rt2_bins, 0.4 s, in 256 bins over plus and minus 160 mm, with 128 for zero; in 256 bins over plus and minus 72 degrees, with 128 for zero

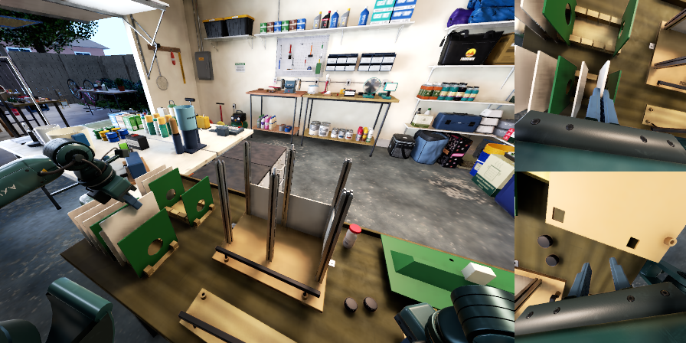R 284 -206 109, 1 0 -100, -89 -46 -1, 34. L 367 509 221, 34 -3 -94, -9 -100 0, 3. Base. Head 19 31. Camera 114 30 571, 81 28 -51, 33 -94 0

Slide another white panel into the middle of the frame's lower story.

0 128 128 128 128 128 128 176 134 115 203 128 128 128 255 128 128 128 128 128
